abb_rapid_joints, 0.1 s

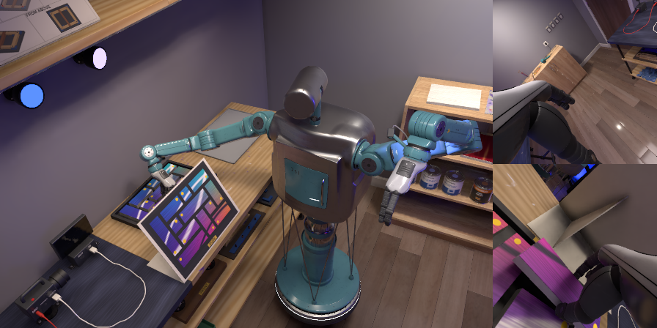R joints 34 59 0 60 90 -104 -113, 429 -531 80, 23 1 -97, -3 100 0, 28, tips 15 17 124, 16 76 125, 6 44 63. L joints 18 123 26 93 119 -85 16, 386 416 511, 0 0 -100, -100 0 0, 96, tips 15 12 123, 21 -106 124, 4 -106 125. Torso joints 312. Base. Camera 1155 610 1271, -58 -52 -63, -61 79 -9
T_ROB_R: MoveAbsJ [33.9,58.7,0.0,60.4,90.3,-103.5,-113.1], vmax, fine, tool0;
T_ROB_R: g_MoveTo 28.4;
T_ROB_R: Set_thumb [15.5,16.9,124.3];
T_ROB_R: Set_index [15.6,76.2,125.4];
T_ROB_R: Set_middle [6.4,44.4,63.2];
T_ROB_L: MoveAbsJ [17.9,123.3,26.0,92.9,119.3,-84.8,16.4], vmax, fine, tool0;
T_ROB_L: g_MoveTo 96.0;
T_ROB_L: Set_thumb [15.2,12.0,123.1];
T_ROB_L: Set_index [21.2,-105.6,124.2];
T_ROB_L: Set_middle [4.1,-106.2,125.3];
Set_torso [312.4];
Set_base [0.0,0.0,0.0];

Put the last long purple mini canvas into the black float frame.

T_ROB_R: MoveAbsJ [45.4,53.5,-8.7,51.8,85.2,-105.9,-120.5], vmax, fine, tool0;
T_ROB_R: g_MoveTo 13.1;
T_ROB_R: Set_thumb [16.4,33.3,122.1];
T_ROB_R: Set_index [17.1,59.6,122.5];
T_ROB_L: MoveAbsJ [18.1,123.3,26.0,93.0,119.3,-84.8,16.5], vmax, fine, tool0;
